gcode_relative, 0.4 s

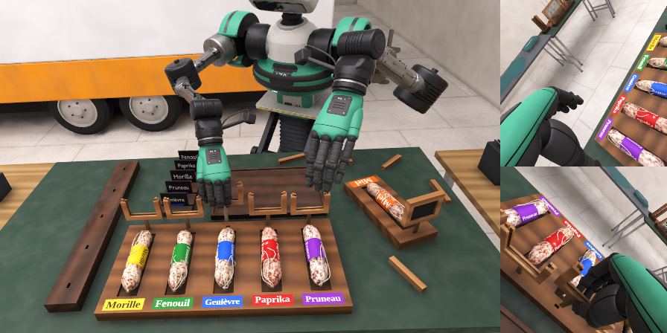R 632 80 939, 2 0 -100, 77 63 2, 8, tips 15 35 124, 21 59 126, 4 57 126, -12 54 121, -28 54 110. L 627 319 1110, 0 0 -100, -100 0 0, 96, tips 15 12 123, 21 -106 124, 4 -106 125, -13 -107 122, -28 -104 102. Base. Camera 1148 475 1485, -70 -43 -57, -49 87 -5

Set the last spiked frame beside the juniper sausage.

T1 G91 G1 X0.5 Y2.2 Z-17.2 A0.0 B0.5 C0.5 S0.0
T1 M100 (index) 0.5 -0.4 -1.5
